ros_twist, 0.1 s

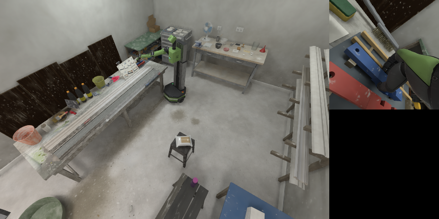R 430 -741 758, -29 -9 -95, 35 -94 -2, 33, tips 16 24 125, 21 72 126, 4 71 125, -12 66 121. Base. Camera 1547 1851 2388, -36 -54 -76, -81 59 -4

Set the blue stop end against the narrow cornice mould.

twist: {linear: {x: 0.000, y: 0.000, z: 0.000}, angular: {x: 0.00, y: 0.00, z: 0.00}}
gripper: {position: 0.038}
thumb: {thumb_x: 0.000, thumb_y: 0.000, thumb_z: 0.000}
index: {index_x: 0.000, index_y: -0.010, index_z: -0.010}
middle: {middle_x: 0.000, middle_y: 0.000, middle_z: 0.000}
ring: {ring_x: 0.000, ring_y: 0.000, ring_z: 0.000}
cmd_vel: {linear: {x: 0.000, y: 0.000}, angular: {z: 0.00}}
